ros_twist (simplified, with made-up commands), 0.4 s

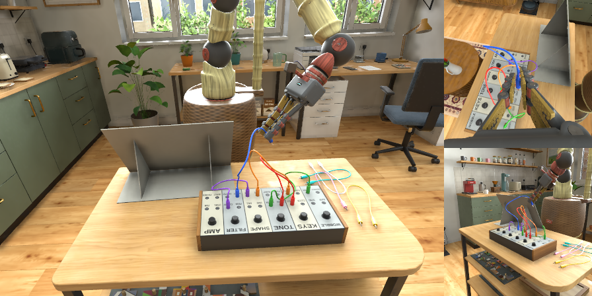R 563 137 269, 16 -64 -75, -97 -26 1, 10. Base. Camera 1210 -8 576, -88 1 -48, 3 100 -4

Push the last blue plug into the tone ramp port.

twist: {linear: {x: 0.040, y: 0.001, z: -0.199}, angular: {x: -0.27, y: -0.05, z: -0.50}}
gripper: {position: 0.007}
cmd_vel: {linear: {x: 0.000, y: 0.000}, angular: {z: 0.000}}
